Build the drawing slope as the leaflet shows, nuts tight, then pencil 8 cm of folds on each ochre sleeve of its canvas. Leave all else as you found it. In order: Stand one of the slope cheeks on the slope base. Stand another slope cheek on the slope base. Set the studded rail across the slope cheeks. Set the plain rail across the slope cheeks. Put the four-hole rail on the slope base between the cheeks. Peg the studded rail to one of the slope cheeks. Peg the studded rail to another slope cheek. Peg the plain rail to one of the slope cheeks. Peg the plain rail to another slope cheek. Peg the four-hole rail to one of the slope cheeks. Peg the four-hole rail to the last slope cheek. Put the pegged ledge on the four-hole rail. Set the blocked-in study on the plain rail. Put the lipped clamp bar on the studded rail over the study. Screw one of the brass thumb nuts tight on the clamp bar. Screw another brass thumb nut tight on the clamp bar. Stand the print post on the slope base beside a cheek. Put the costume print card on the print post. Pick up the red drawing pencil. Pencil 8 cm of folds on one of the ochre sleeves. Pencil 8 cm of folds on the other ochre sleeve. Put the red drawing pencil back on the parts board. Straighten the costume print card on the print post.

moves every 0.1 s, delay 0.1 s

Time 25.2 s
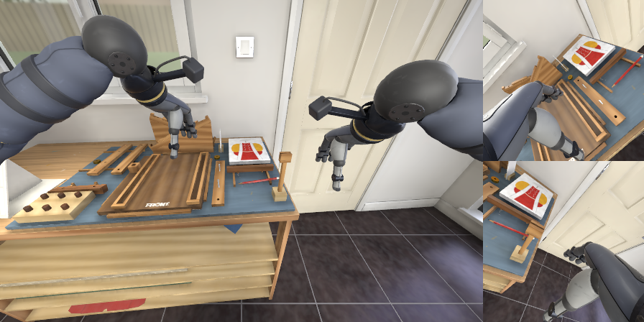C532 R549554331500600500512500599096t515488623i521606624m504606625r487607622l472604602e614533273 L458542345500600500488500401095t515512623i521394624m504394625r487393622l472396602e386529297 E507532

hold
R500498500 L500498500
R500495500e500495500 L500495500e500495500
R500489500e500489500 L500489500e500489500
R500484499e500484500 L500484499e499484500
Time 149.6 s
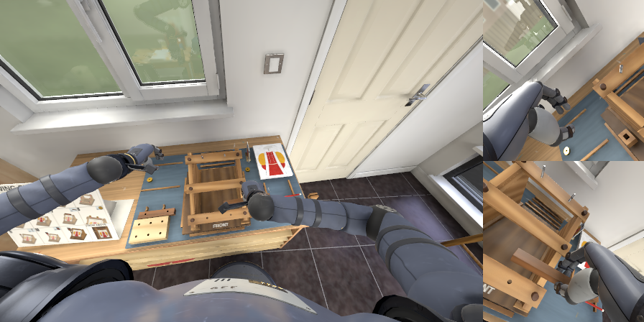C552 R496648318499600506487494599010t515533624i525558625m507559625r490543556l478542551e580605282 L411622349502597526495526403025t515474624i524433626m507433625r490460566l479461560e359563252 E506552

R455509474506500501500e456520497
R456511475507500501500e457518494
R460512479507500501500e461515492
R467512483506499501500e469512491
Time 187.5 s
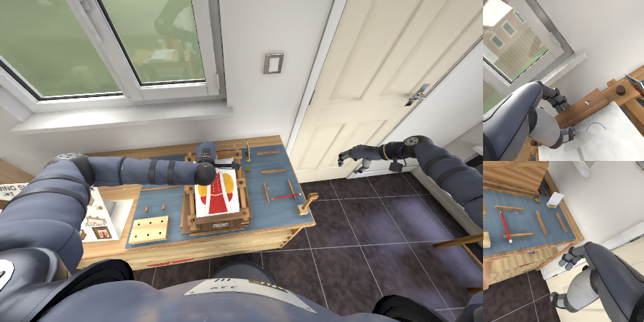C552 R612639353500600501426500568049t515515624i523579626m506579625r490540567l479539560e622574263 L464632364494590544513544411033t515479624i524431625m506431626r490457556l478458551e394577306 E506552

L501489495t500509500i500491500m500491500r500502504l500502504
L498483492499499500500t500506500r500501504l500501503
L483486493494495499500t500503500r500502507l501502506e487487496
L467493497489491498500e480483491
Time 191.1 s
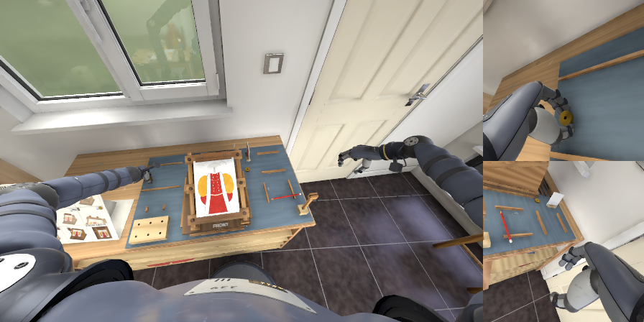C552 R612639353500600501426500568049t515515624i523579626m506579625r490540567l479539560e622574263 L371684366500600500554501416020t515472624i524437625m507437625r490460565l479461558e377580287 E506552

Lt501484496i498509498m499508498r500500497l501500497
L500499500t501481494i498511497m499509497r500500497
L500497500t501482495r500500497l500500498
L500495501t501484495i499509497m500507497r500500497l500500498
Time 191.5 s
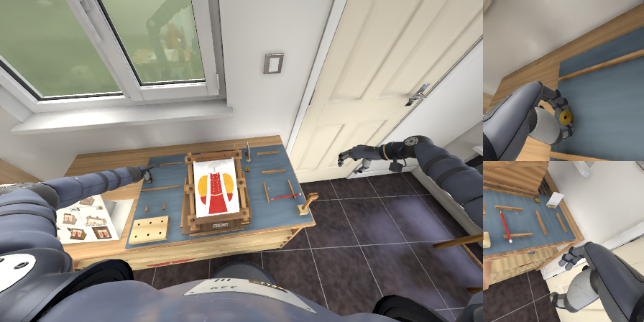C552 R612639353500600501426500568049t515515624i523579626m506579625r490540567l479539560e622574263 L371684366499600500554501416019t515472624i524437626m506437625r490460561l479461555e377580287 E506552

L500490501t501486497i499508498l500500498
L502486500501501499500t501488497i499507498m500506498r500499497l500499498
L508483500507504497500t501489497m500505498
L515482500513507496500t501492498i499505499m500503499l500499499
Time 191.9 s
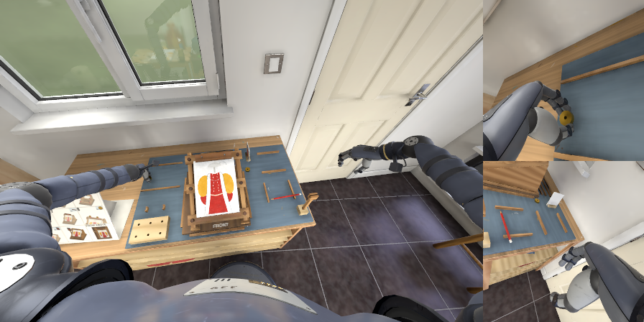C552 R612639353500600500426500568049t515515624i523579626m506579625r490540567l479539560e622574262 L371679367500600503553502415019t515472624i524437626m506437625r490459558l479460552e373577284 E506552

L520483500515509494500t501494498i499504499r499498499l500499499
L524483501515509493500t501493498l500499500
L526482502516507493500
L528481502516507493500t501489498i499505499m500504499e494506481
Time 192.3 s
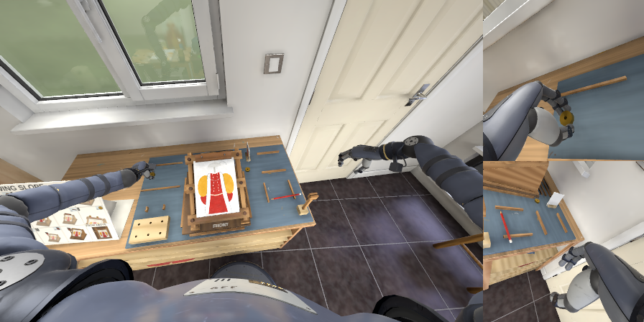C552 R612639353500600501426500568049t515515624i523579626m506579625r490540567l479539560e623574263 L381671368511596524542517411020t515473624i524437626m506437626r490458557l478459552e369578274 E506552

L530480501516506492500t501487497i499506498m500505498
L533478500516505491500i499507498l500500499
L536475497516503491500t501489497
L538471494516501491500i499506498
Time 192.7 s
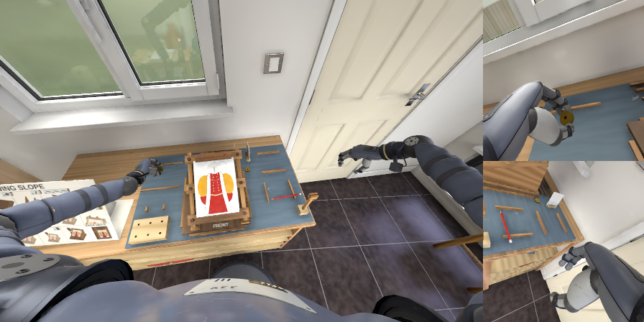C552 R612639353500600500426500568049t515515624i523579626m506579625r490540567l479539560e622574262 L395661369525586544538533414020t515472624i524437626m506437626r490457557l478459551e367581266 E506552

L538467490514499492500t501490497m500504498e497500489
L537465486512496493500t501490498e496496493
L536464482508494496500t501489498r500499499
L535465480504494498500t501487497i499507498m499505498
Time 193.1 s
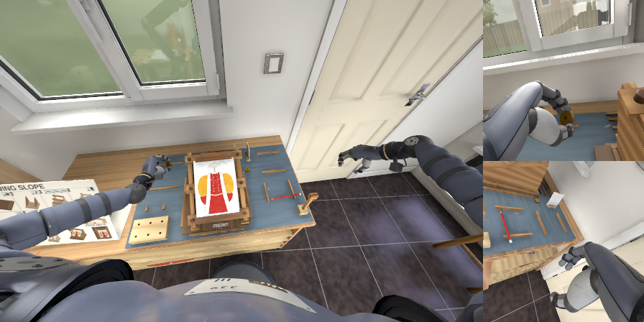C552 R612639353500600500426500568049t515515624i523579626m506579625r490540567l479539560e622574262 L412645364531573561546545423020t515473624i524437625m507437625r490457556l478459551e366580263 E506552

L538466483500492500500
L542470486498488501500
L546475492497485502500t502488497i499506498e525534520
L547480497496483503500t502489497m500504499
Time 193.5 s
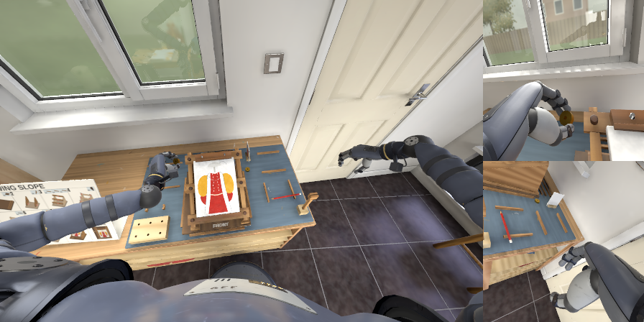C552 R612638353500600501426500568049t515515624i523579626m506579625r490540567l479539560e623573263 L429631357522572566557545431020t514472624i524437625m506437625r490456556l478459551e371587267 E506552

L545485500495483503500
L541489502495482503500
L537493504496482503500e560536533
L532497505496484502500e556525530
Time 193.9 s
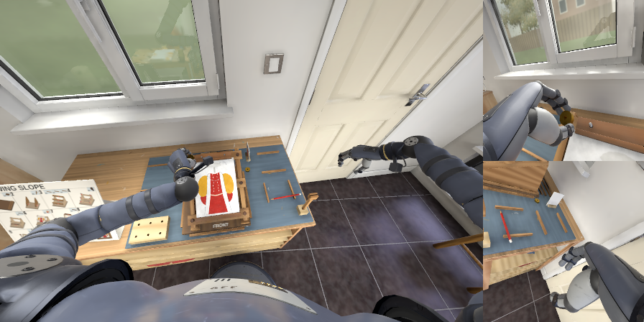C552 R612639353500600500426500568049t515515624i523579626m506579625r490540567l479539560e622574262 L444625357504576565570544444020t515472624i524437625m506437626r490456556l478459551e387603276 E506552

L519499504498490501500
hold
L500500500
L499499499500500500500
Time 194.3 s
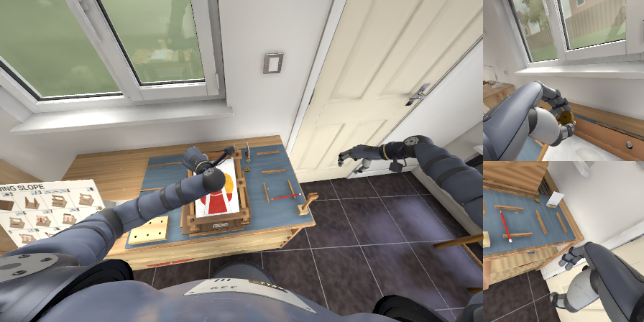C552 R612639353500600500426500568049t515515624i523579626m506579625r490540567l479539560e622574262 L452624358492578562577544454020t515472624i524437625m506437626r490456556l478459551e402609284 E506552

hold
hold
L500507505499500501500
L499513508498499502500
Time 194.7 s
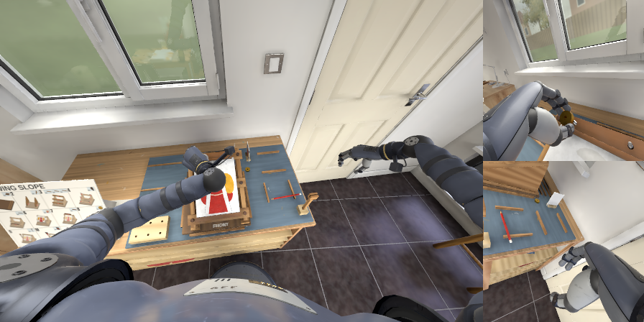C552 R612639353500600501426500568049t515515624i523579626m506579625r490540567l479539560e622574262 L453625358492578562577544454020t515472624i524437625m506437626r490456556l478459551e403610284 E506552

L498511507498499501500
L499506505
L500501504
L500498504499500500500
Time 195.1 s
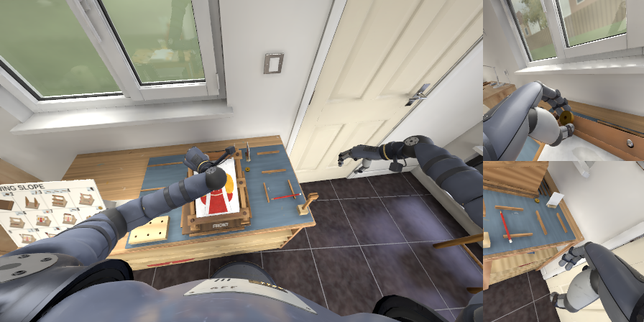C552 R612639353500600501426500568049t515515624i523579626m506579625r490540567l479539560e623574262 L452629361490580560577544454020t515472624i524437625m506437626r490456556l478459551e405610284 E506552

L500498503494500499500
L500499503488500498500t501488497
L500500503486500498500
L499500503487500499500e503494510
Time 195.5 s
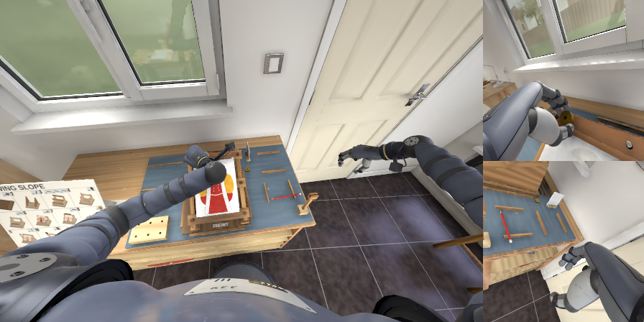C552 R612639353500600501426500568049t515515624i523579626m506579625r490540567l479539560e622574263 L452629362492586550578537449020t515472624i524437625m506437626r490456556l478459551e407609287 E506552

L500500502491501499500t501490498
L500500500t501491498i499505499m500503499
hold
hold
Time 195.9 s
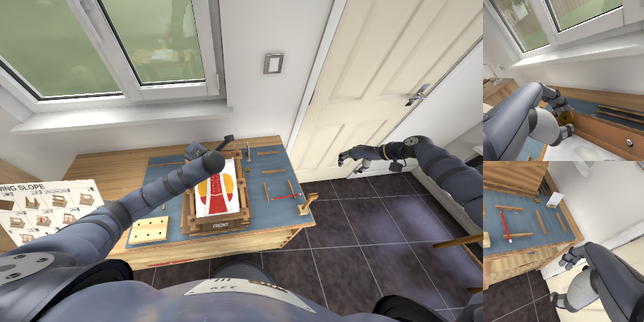C552 R612639353500600500426500568049t515515624i523579626m506579625r490540567l479539560e622574262 L452629362493591540578530445020t514472624i524437625m506437626r490456556l478459551e407608289 E506552

L499502500501503501500t501492498r500501500
L499503501501510503500r500501501l501500501
L499502501500525510500
L499501500498540518500
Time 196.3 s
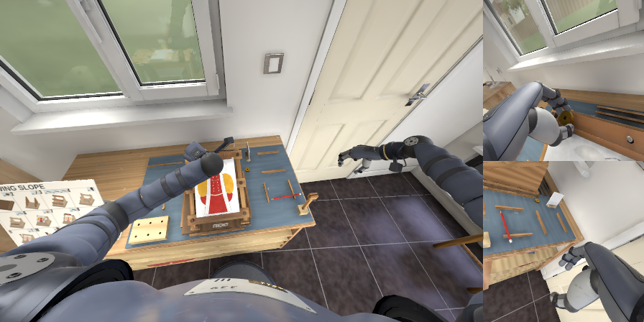C552 R612639353500600501426499568049t515515624i523579626m506579625r490540567l479539560e622574263 L452630363494591542569534436020t514473624i523437626m506437626r490457556l478459551e400606287 E506552

L499501500497546521500t501490498e449464492
L500501500496548522500t501488497i499506498m500504499r500500499
L500501500496548522500l500500499
L500501500497548522500t500488497r500499499
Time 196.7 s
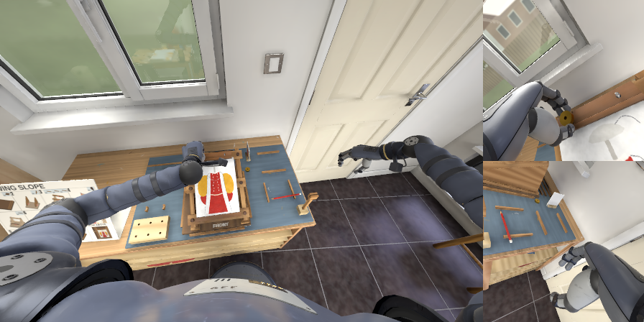C552 R612638353500600501426500568049t515515624i523579626m506579625r490540567l479539560e623574263 L452629363493590542500542409020t515472624i523437625m506438626r490457557l478459552e380589284 E506552

L499501500497547521500e473454498
L499502500496545520500i500507498
L499502500497540518500
L499501500497535515500
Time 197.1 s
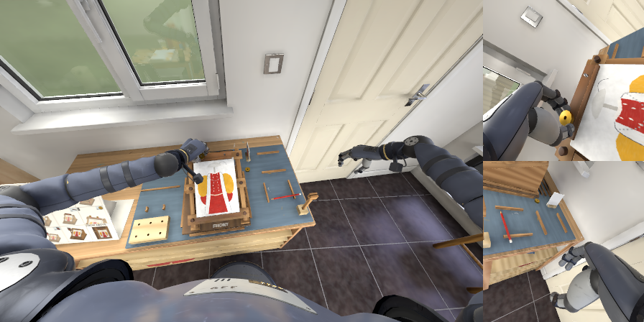C552 R612639353500600501426500568049t515515624i523579626m506579625r490540567l479539560e622574263 L452630363493590543432527432019t515472624i524437625m506437626r490457556l478459551e372572285 E506552

L499501501497532514500
L499501501498529513500
L499501501498526512500
L499501501498525512500
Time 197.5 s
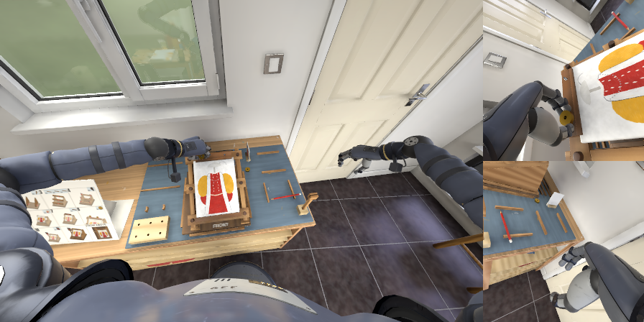C552 R612639353500600501426500568049t515515624i523579626m506579625r490540567l479539560e622574263 L452630362494590543405508470019t515472624i524437625m506437626r490457556l478459551e373558292 E506552

L499501501498525512500
L499501501497528514500
L499500501497532515500t500490497
L500500501497536516500
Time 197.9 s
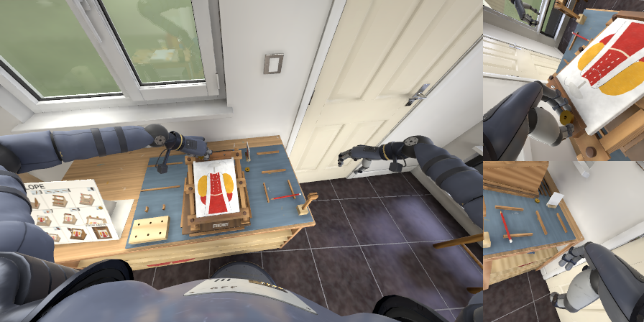C552 R612639353500600501426499568049t515515624i523579626m506579625r490540567l479539560e622574263 L452630362494590543401488510019t515472624i524437625m506437626r490457556l478459551e378553299 E506552

L500501501497541519500e525495526
L500501501497546522500
L501500501496548523500t501487497i498507498m500505498
L501500501496548523500t501486497i498508498e539492529
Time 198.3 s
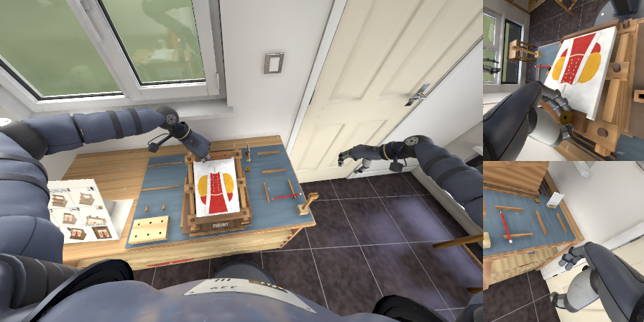C552 R612638353500600501426500568049t515515624i523579626m506579625r490540567l479539560e623573263 L452630363496590543434465566019t515472624i524437625m506437626r490457556l478459551e390551310 E506552

L500500501497548523500
L500500501497547523500t500487497e539489523
L501500501497547524500t500489497i499508498m500504498
L501500501497548524500t500490498i499507498
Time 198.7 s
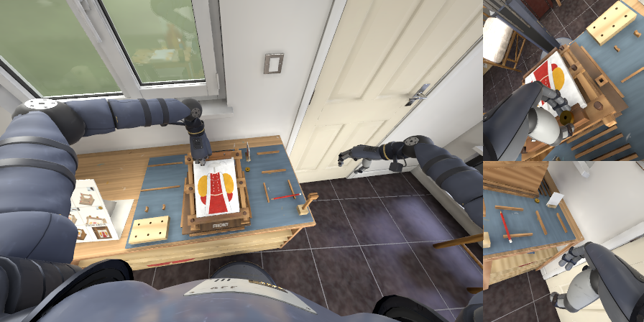C552 R612639353500600501426500568049t515515624i523579626m506579625r490540567l479539560e623574263 L452630362496591542506458591019t515472624i524437626m506438626r490457556l478459551e406547319 E506552

L501500501497548523500t499491498m500503499e531492512
L500500501497547523500
L500500501497547523500t499492498e525488507
L501500500498542520500i499506498
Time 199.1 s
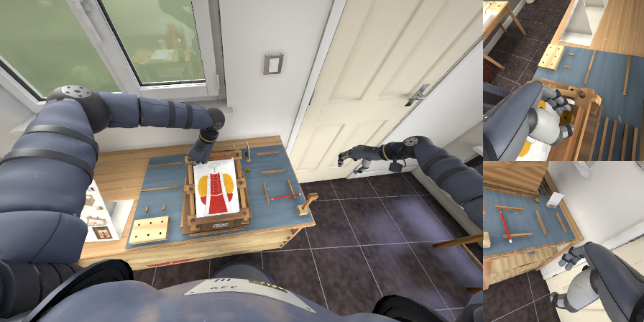C552 R612639353500600501426500568049t515515624i523579626m506579625r490540567l479539560e622574263 L452630363495591542576476561020t515472624i524437626m506437626r490457556l478459551e417543323 E506552

L501500500499524512500m500503499
hold
L500500501500501501500
Lt501491498
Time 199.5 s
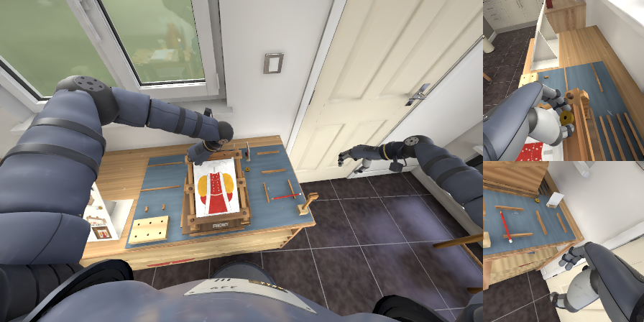C552 R612639353500600501426500568049t515515624i523579626m506579625r490540567l479539560e622574263 L452630362495591542593489535020t514472624i524437625m506437626r490457556l478459551e420541324 E506552

hold
Lt501494499i499504499m500502499
L500499500500499499500t500499500i500501500m500501500
L500499500501492496500t500501500i500499500m500499500
L500499500502475488500t500502500i500498500m500498500
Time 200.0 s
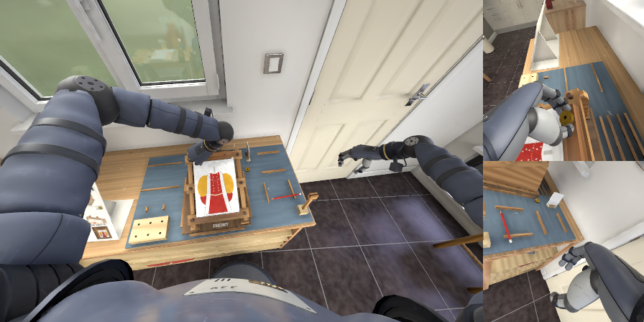C552 R612639353500600501426500568049t515515624i523579626m506579625r490540567l479539560e622574263 L452630362495591542592488537021t514473625i524436626m506436626r490457556l478459551e419542323 E506552

L500500500502459481500t500504500i500496500m500497500e484509496
L500500499503453478500t500505500i500494500m500494500r500501501l500500501
L500500500503453478500t501504500i500494500m500492499r500502503l500501503
L499500500503453478500m500494499r500503504l501503504e470509489
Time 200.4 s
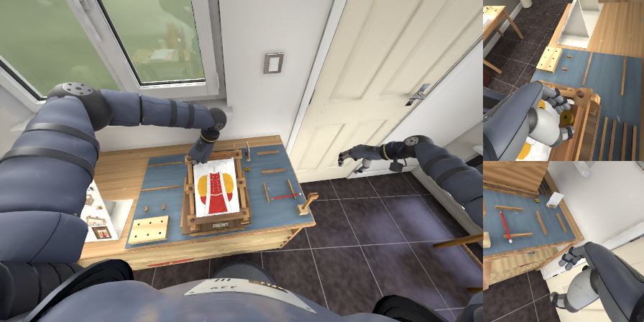C552 R612638353500600500426500568049t515515624i523579626m506579625r490540567l479539560e622573262 L452629362495590542557468576029t514476624i524432626m506432626r490457556l478459551e413545322 E506552

L499500500503453477500i500498500m500498500r500502506l501502505
L499500499503453477500r500500504e464508482
L499500499503453477500m500501500r500500503
L500500499503453477500r500500502l500500502
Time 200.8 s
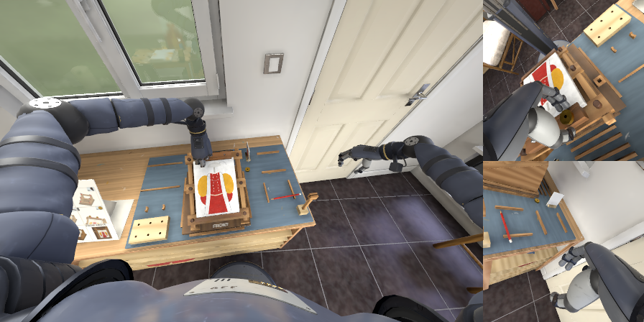C552 R612639353500600500426500568049t515515624i523579626m506579625r490540567l479539560e622574262 L452630362495590542471458586035t515478624i524428626m506427626r490459563l479461556e395550313 E506552

L500500499503453478500r500500502e463508472
L500500499504453478500r500500502l500500502
L500500499504455478500r500500502e469503471
L500500499503461481500l501500501
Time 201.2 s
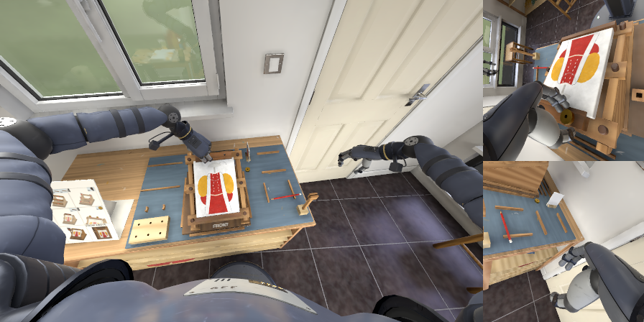C552 R612639353500600500426500568049t515515624i523579626m506579625r490540567l479539560e622574262 L452630363494590542411475539035t515479624i524428626m506428625r490459565l478461559e381553301 E506552

L500500499503467484500
L501501499503470485500
L501501498502472486500e488509484
L502500498501474487500e489522482
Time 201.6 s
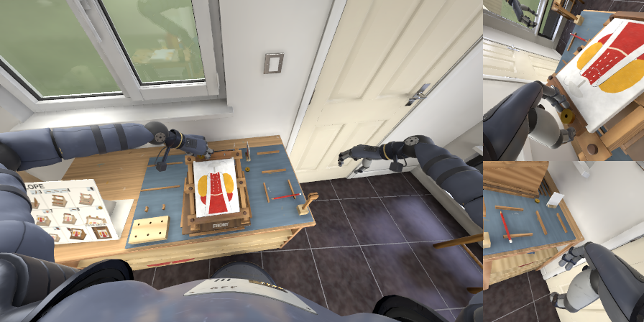C552 R612638353500600501426500568049t515515624i523579626m506579625r490540567l479539560e622574262 L452629363494590543401498490035t515479624i524428626m506428625r490460566l479461559e374554294 E506552

L501500499502474487500e491533479
L499500500502472487500
L499500500502470487500
L500500500503469486500
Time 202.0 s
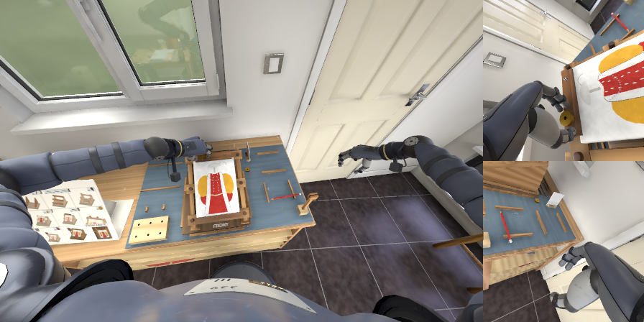C552 R613639353500600501426500568049t515515624i523579626m506579625r490540567l479539560e622574263 L452630362495591542411515456035t515479624i524428626m506428625r490460566l479461559e372565288 E506552

L500500501503466484500
L500499501503459481500
L501499500504453479500
L501500500504452478500
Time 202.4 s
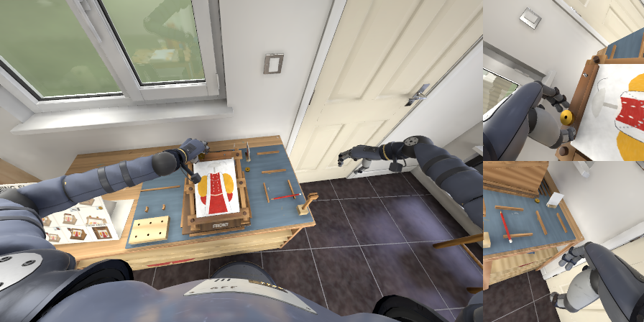C552 R612639353500600501426500568049t515515624i523579626m506579625r490540567l479539560e622574263 L452630362495591542461537416035t515479624i524428626m506428625r490460566l479461559e377586281 E506552

L501500501503452478500e539547506
L501501500503451479500
L501501500503451479500
L501501500502452479500e557534511
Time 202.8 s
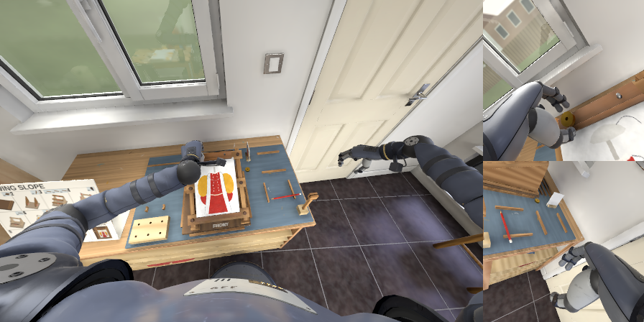C552 R612639353500600501426500568049t515515624i523579626m506579625r490540567l479539560e623573262 L452629362495590543539541418035t515479624i524428626m506428625r490460566l479461559e395605283 E506552

L502501499501461483500
L502500499501480492500
hold
hold
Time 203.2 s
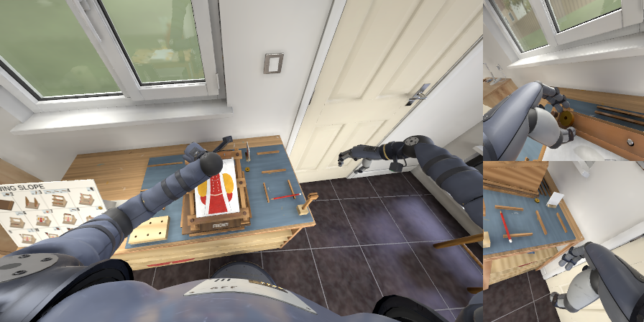C552 R612639353500600501426500568049t515515624i523579626m506579625r490540567l479539560e622574262 L451629362494590542578530445035t515479624i524428626m506428625r490460566l479461559e407611285 E506552

Lt500496500i500504500m500504500
L501501500t500495500i500506500m500505500
Lt500495500i500506500m500505500
Lt500495500i500506500m500505500
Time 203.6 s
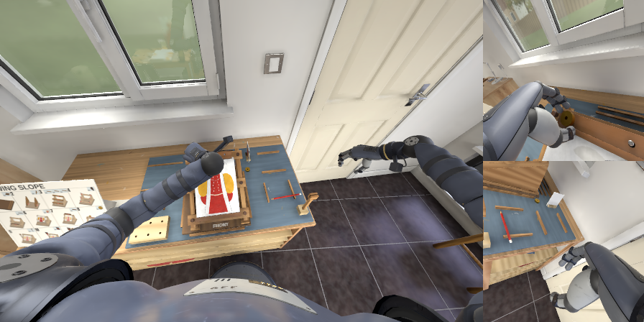C552 R612639353500600501426500568049t515515624i523579626m506579625r490540567l479539560e622574263 L452630362494591542578531445027t515475624i524432626m506432625r490460566l479461559e408611285 E506552

L500500500t500496500m500505500
Lt500495499i499503499m500502499
Lt501486495i498508497m500506497r500500498l500499498
Lt502478492i498511496m500509495r500500497l500500497
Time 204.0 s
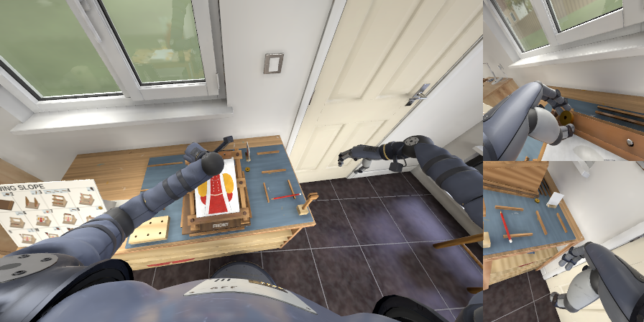C552 R612639353500600501426500568049t515515624i523579626m506579625r490540567l479539560e622574263 L452630362494591542578531445021t515472625i524436626m506435625r490460566l479461559e408611285 E506552

L500500500500501500500t502481494i499510497m500508497
L500500500499506503500t502480494i499510497m500509497r500500497l501500498
L499500500499515507500t502479494i498511497r500500497l501499498
L499500501498529513500t502480494l501499498e464481496
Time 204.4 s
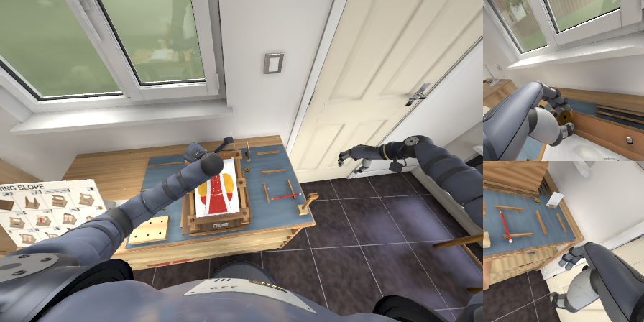C552 R612639353500600501426500568049t515515624i523579626m506579625r490540567l479539560e622574263 L452630362494591542575532442019t515471624i524437625m506436624r490460563l479461556e407611285 E506552

L499500501497541519500t502481494i498509497m500508497r500500497l500500498
L499500501497546521500t501482494l500500498
L500500500497547521500t501484495i499508498m500506498r500499497l500500498e452457493
L500500500497547521500t500485495i499507498l500499498
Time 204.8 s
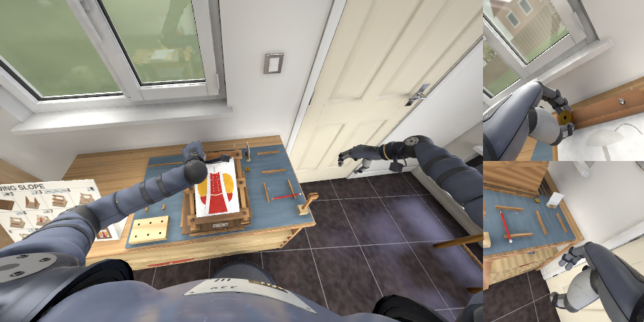C552 R612639353500600501426499568049t515515624i523579626m506579625r490540567l479539560e622574263 L452630363493591542515542411019t516471624i524437625m506436625r490460559l479460553e384595282 E506552

L500501500497547521500t500485496r500499498
L500501500497547521500t500486496m500505498l500499499
L500501500496545520500r499499499l500499499
L499501500497539517500i499506498
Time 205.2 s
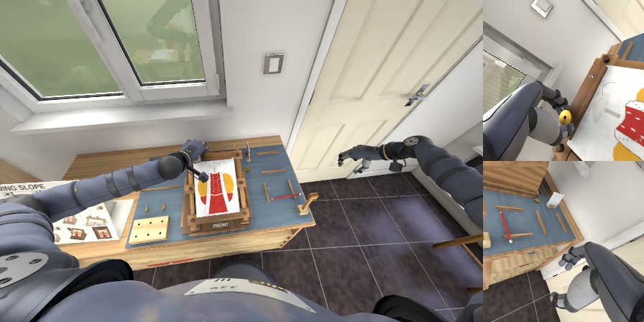C552 R612639353500600501426500568049t515515624i523579626m506579625r490540567l479539560e622574263 L452630363493590542441531425019t515471624i524437625m506436625r490459557l479459551e373577283 E506552

L499500500497533514500
L500500500497531513500i499507498r500499499e500464518
L500500501498529513500
L500500501498527512500t501485496m499507498e507469520
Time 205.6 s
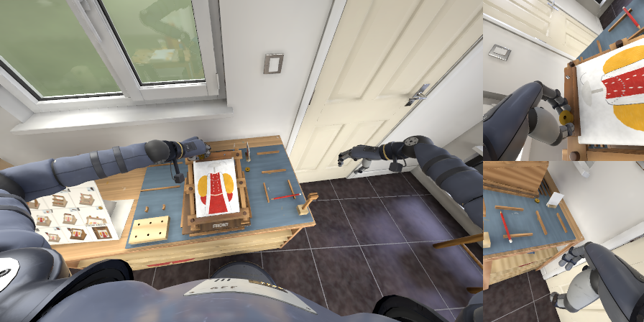C552 R612639353500600501426500568049t515515624i523579626m506579625r490540567l479539560e622574263 L452630362494590542408511464019t515471624i524437625m506436625r490458556l478459551e372562290 E506552

L500500501498526512500
L499500501498527513500
L500500501498532515500
L500500501497537517500t499487496m500505498
